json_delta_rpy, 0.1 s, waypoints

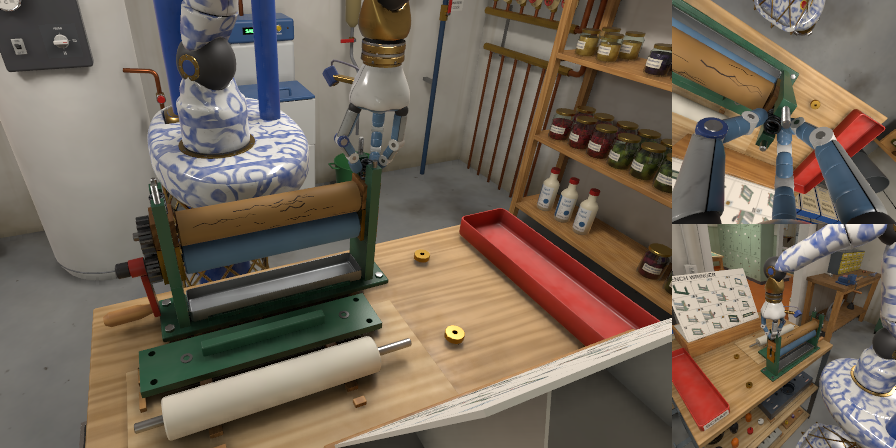R 423 187 222, 0 0 -100, 1 100 0, 9, tips 0 -30 147, 3 1 147, -3 2 147. Base. Camera 987 -124 519, -77 34 -54, 39 92 2

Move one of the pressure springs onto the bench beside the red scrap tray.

{"arm": {"position": {"x": 0.1, "y": 0.2, "z": 17.0}, "grip": 0.05, "thumb": {"thumb_x": 0.0, "thumb_y": 7.0, "thumb_z": -2.0}, "index": {"index_x": -8.5, "index_y": -4.2, "index_z": -4.9}, "middle": {"middle_x": 8.6, "middle_y": -5.3, "middle_z": -5.4}}, "base": {"forward": 0.1, "left": 0.0, "turn_left": 0.0}}
